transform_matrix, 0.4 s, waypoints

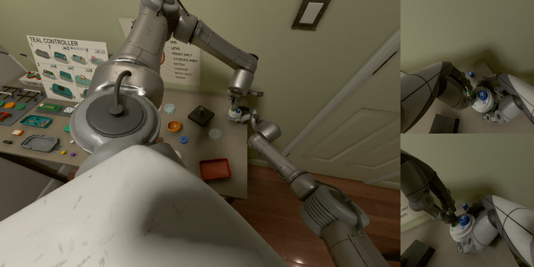R 617 365 27, -28 84 -47, 95 32 0, 65, tips 11 6 134, 26 87 135, 7 89 136, -11 47 60. L 607 380 89, 0 0 -100, -74 -67 0, 15, tips 16 -34 134, 26 -66 135, 7 -66 135, -11 -44 65. Base. Head 50 54. Camera 103 59 625, 37 45 -81, 77 -64 0
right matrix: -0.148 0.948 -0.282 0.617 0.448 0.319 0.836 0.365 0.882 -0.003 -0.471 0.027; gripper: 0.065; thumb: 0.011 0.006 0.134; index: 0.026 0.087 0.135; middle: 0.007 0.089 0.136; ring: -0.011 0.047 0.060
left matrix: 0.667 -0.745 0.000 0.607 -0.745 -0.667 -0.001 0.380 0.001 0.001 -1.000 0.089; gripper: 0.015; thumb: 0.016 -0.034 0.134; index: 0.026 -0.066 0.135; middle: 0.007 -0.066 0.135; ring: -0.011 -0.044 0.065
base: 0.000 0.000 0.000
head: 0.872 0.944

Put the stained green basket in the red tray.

right matrix: -0.148 0.948 -0.282 0.616 0.448 0.319 0.835 0.365 0.882 -0.003 -0.472 0.027; gripper: 0.050; thumb: 0.014 0.023 0.134; index: 0.025 0.078 0.134; middle: 0.006 0.079 0.134; ring: -0.011 0.046 0.060
left matrix: 0.673 -0.739 -0.002 0.605 -0.739 -0.673 -0.002 0.379 0.000 0.003 -1.000 0.094; gripper: 0.000; thumb: 0.016 -0.041 0.132; index: 0.025 -0.062 0.134; middle: 0.007 -0.064 0.134; ring: -0.011 -0.046 0.062
